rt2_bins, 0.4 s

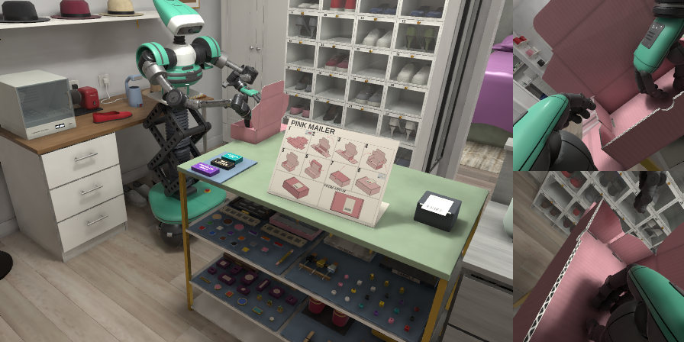R 614 -41 866, 14 3 -99, 3 100 3, 17, tips 15 34 122, 20 64 124, 4 68 125, -13 68 122, -27 70 109. L 509 95 945, 32 1 -95, -95 -2 -32, 96, tips 15 11 123, 21 -112 121, 3 -107 124, -13 -106 121, -27 -101 104. Base. Camera 1798 -1555 1594, -55 71 -44, 79 62 3

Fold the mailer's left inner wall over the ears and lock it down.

0 128 128 128 128 128 128 186 128 128 128 128 128 128 128 128 128 128 128 128 128 128 128 108 173 122 129 88 116 0 128 132 126 128 127 127 128 125 126 128 123 125 128 126 126 128 128 128
